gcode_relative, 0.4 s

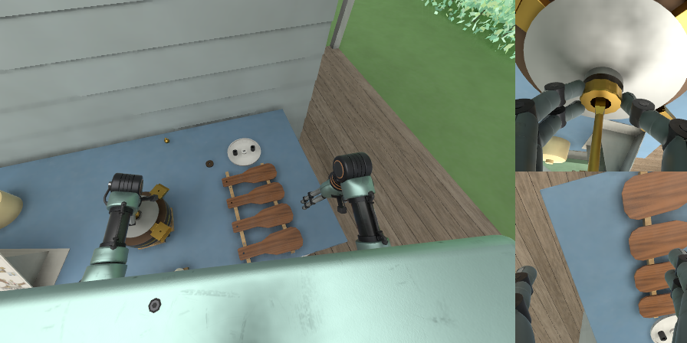R 358 -271 246, 0 0 -100, 0 100 0, 126, tips 0 -75 146, 12 74 147, -12 74 147. L 417 440 171, -1 41 -91, -98 -17 -7, 33, tips 0 26 145, 12 -23 146, -12 -24 146. Base. Camera 119 -7 917, 50 -5 -87, -10 -99 0

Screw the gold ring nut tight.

T2 G91 G1 X-2.3 Y0.3 Z-0.2 A0.2 B-0.1 C-46.7 S17.2
T2 M100 (thumb) 0.0 1.9 1.2
T2 M100 (index) 0.0 -1.2 0.2
T2 M100 (middle) 0.0 -1.3 1.2
